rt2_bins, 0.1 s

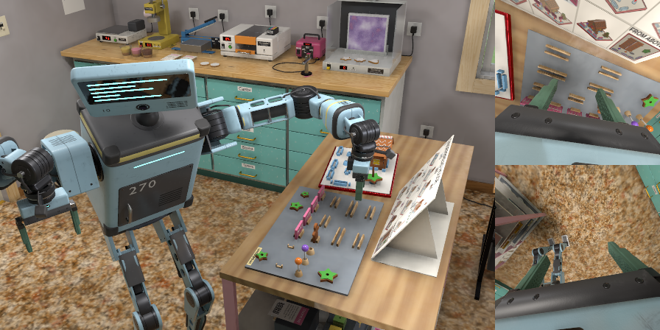R 328 -375 261, 0 0 -100, 0 -100 0, 110. L 504 534 141, 0 0 -100, 63 -78 0, 73. Base. Camera 1457 -499 1012, -74 47 -49, 56 83 -4

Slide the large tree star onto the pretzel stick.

0 128 128 128 128 128 128 0 131 122 130 128 128 128 96 128 128 128
